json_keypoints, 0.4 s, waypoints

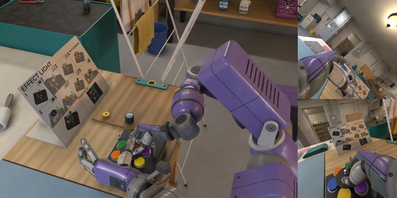R 523 24 119, 47 54 -70, 76 -65 1, 12, tips 16 29 124, 15 66 126, 7 45 65, -10 42 58. L 481 253 405, 47 -88 -8, -88 -47 -4, 96, tips 15 12 123, 21 -106 124, 4 -106 125, -13 -107 122. Base. Camera 210 722 986, 26 -72 -64, -94 -33 -1
{"right": {"points": [467.3, -41.0, 202.9, 511.4, 33.8, 118.6, 535.5, 13.4, 119.0], "thumb": [16.2, 28.6, 124.3], "index": [15.1, 65.8, 125.6], "middle": [6.6, 44.5, 65.0], "ring": [-10.2, 42.5, 58.2]}, "left": {"points": [424.9, 358.2, 414.2, 430.2, 225.6, 402.5, 532.5, 280.0, 406.6], "thumb": [15.0, 12.0, 123.1], "index": [21.1, -105.6, 124.2], "middle": [4.0, -106.2, 125.3], "ring": [-12.6, -106.9, 121.5]}, "base": [0.0, 0.0, 0.000]}

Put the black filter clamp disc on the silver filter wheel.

{"right": {"points": [467.1, -40.2, 221.6, 507.9, 37.2, 137.1, 538.3, 11.4, 137.5], "thumb": [15.7, 22.4, 124.2], "index": [15.2, 71.3, 125.5], "middle": [6.6, 44.6, 66.6], "ring": [-10.2, 41.5, 60.6]}, "left": {"points": [425.3, 358.0, 413.9, 430.6, 225.3, 402.1, 532.9, 279.8, 406.2]}, "base": [0.0, 0.1, 0.000]}
